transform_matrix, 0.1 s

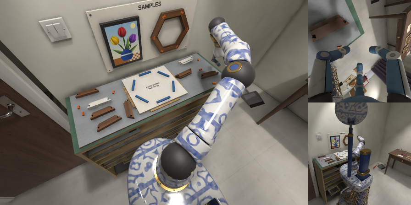R 385 -564 156, -25 -46 -85, -79 -41 45, 54, tips 0 -35 147, 30 18 147, -30 18 147. Base. Head -28 54. Camera 5 117 659, 52 -28 -81, -47 -88 0
matrix: 0.557 -0.791 -0.253 0.385 -0.790 -0.409 -0.457 -0.564 0.258 0.454 -0.853 0.156; gripper: 0.054; thumb: 0.000 -0.035 0.147; index: 0.030 0.018 0.147; middle: -0.030 0.018 0.147
base: 0.000 0.000 0.000
head: -0.485 0.938

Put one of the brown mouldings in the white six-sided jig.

matrix: 0.511 -0.834 -0.210 0.423 -0.764 -0.327 -0.556 -0.567 0.395 0.445 -0.804 0.165; index: 0.030 0.017 0.147; middle: -0.030 0.017 0.147
